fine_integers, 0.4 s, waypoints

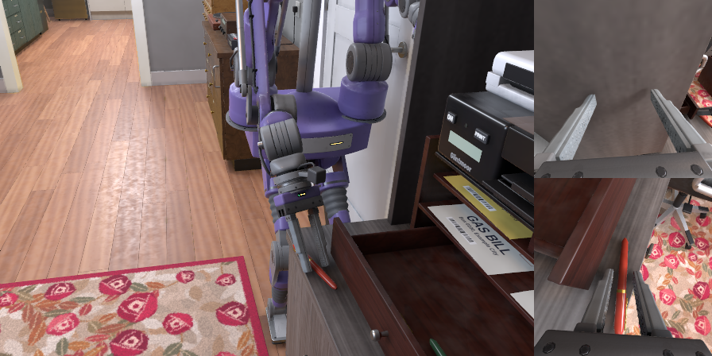R 600 -181 767, 57 16 -81, 27 -96 0, 28. L 442 139 1085, 93 -6 -37, -6 -100 0, 80. Camera 1251 -408 1296, -87 18 -46, 20 98 1
60041,-18072,76684,-28859,-3897,-9346,2836,44156,13934,108547,25719,-849,17403,8000

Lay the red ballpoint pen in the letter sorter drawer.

59994,-18142,76676,-28859,-3894,-9343,36,44157,13932,108545,25719,-850,17403,8000
